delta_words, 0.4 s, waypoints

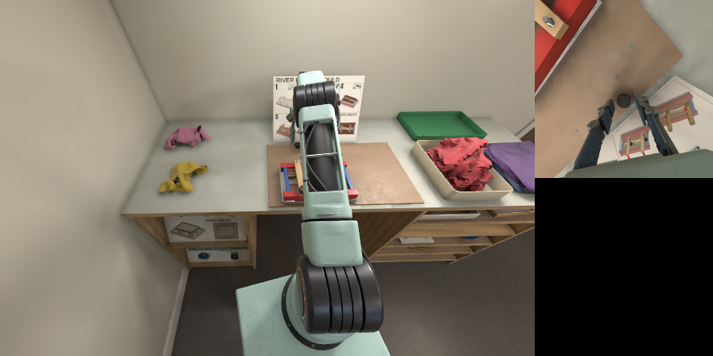R 147 619 739, 1 100 0, -87 0 49, 44. Base. Camera 670, 0 77 64, 100 0 0

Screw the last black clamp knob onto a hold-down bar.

R right 2 down 14 away 1 tipaway 0 B500500500
